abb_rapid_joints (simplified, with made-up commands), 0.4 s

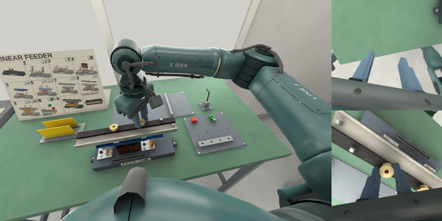R joints 91 14 -83 100 -88 97 -141, 391 11 166, -1 -1 -100, -74 67 0, 25. L joints 122 89 -101 118 100 -108 5, 329 413 233, 1 0 -100, -43 -90 -1, 45. Torso joints 377. Base. Head -11 45. Camera 109 -16 487, 69 -14 -71, -19 -98 0
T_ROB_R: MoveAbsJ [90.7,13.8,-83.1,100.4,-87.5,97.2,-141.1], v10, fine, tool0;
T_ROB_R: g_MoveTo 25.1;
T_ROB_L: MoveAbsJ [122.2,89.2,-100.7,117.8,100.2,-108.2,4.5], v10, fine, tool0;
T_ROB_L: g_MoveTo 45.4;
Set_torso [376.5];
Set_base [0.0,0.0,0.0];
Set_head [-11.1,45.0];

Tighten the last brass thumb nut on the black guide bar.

T_ROB_R: MoveAbsJ [91.7,13.9,-84.4,100.4,-86.9,96.2,-90.4], v20, fine, tool0;
T_ROB_R: g_MoveTo 14.2;
T_ROB_L: MoveAbsJ [122.0,89.3,-100.9,117.9,100.0,-107.9,4.5], v10, fine, tool0;
Set_torso [378.5];
Set_base [0.1,0.0,0.0];
